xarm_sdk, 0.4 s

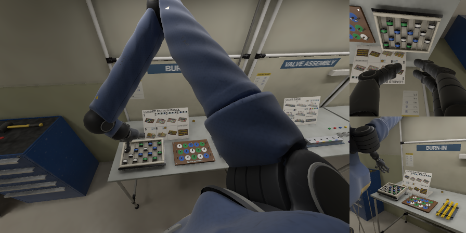R 656 -132 329, 50 -26 -82, 48 88 2, 28, tips 0 -26 177, 15 24 178, -15 24 178. Base. Camera 126 -55 891, 62 -45 -64, -59 -81 0
arm.set_servo_cartesian([655.8, -131.6, 328.6, 178.4, 34.4, 150.4])
arm.set_gripper_position(155)
arm.move_thumb(0.0, -26.0, 176.6)
arm.move_index(15.2, 24.3, 178.0)
arm.move_middle(-15.2, 24.3, 178.0)
base.move(0.0, 0.0, 0.0)

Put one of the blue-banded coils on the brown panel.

arm.set_servo_cartesian([665.6, -142.7, 336.2, 179.7, 38.2, 150.0])
arm.move_thumb(0.0, -26.2, 176.2)
arm.move_index(15.2, 24.6, 178.1)
arm.move_middle(-15.2, 24.6, 178.1)
base.move(-0.1, 0.3, 0.0)
